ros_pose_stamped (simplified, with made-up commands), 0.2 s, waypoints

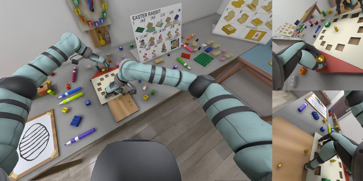R 431 120 785, 0 1 -100, -18 98 1, 61, tips 14 -11 102, 14 87 104, 5 37 62. L 620 212 790, -4 -2 -100, -9 100 -2, 25, tips 18 -20 104, 20 -57 105, 4 -57 105. Base. Head 0 45. Camera 205 1 1236, 50 0 -87, 0 -100 0
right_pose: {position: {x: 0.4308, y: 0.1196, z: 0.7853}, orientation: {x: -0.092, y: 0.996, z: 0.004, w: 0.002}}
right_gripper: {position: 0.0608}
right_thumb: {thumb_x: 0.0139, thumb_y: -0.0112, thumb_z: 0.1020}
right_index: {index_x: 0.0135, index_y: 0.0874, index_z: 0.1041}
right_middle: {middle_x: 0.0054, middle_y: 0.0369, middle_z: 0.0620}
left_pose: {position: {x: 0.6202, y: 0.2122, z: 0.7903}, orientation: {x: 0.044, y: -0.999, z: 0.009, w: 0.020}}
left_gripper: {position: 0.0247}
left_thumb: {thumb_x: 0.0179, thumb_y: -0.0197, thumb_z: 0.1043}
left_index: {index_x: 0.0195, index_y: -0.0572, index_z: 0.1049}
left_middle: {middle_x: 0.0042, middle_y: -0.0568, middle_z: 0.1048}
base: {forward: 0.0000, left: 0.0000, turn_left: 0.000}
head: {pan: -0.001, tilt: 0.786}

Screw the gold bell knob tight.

right_pose: {position: {x: 0.4310, y: 0.1181, z: 0.7744}, orientation: {x: -0.098, y: 0.995, z: -0.001, w: 0.000}}
right_gripper: {position: 0.0465}
right_thumb: {thumb_x: 0.0159, thumb_y: -0.0052, thumb_z: 0.1032}
right_index: {index_x: 0.0132, index_y: 0.0738, index_z: 0.1068}
right_middle: {middle_x: 0.0054, middle_y: 0.0362, middle_z: 0.0625}
left_pose: {position: {x: 0.6184, y: 0.2121, z: 0.7904}, orientation: {x: -0.215, y: -0.976, z: -0.001, w: 0.023}}
left_gripper: {position: 0.0065}
left_thumb: {thumb_x: 0.0094, thumb_y: -0.0319, thumb_z: 0.1013}
left_index: {index_x: 0.0191, index_y: -0.0511, index_z: 0.1034}
left_middle: {middle_x: 0.0050, middle_y: -0.0512, middle_z: 0.1028}
base: {forward: -0.0001, left: 0.0000, turn_left: -0.001}
head: {pan: -0.003, tilt: 0.786}
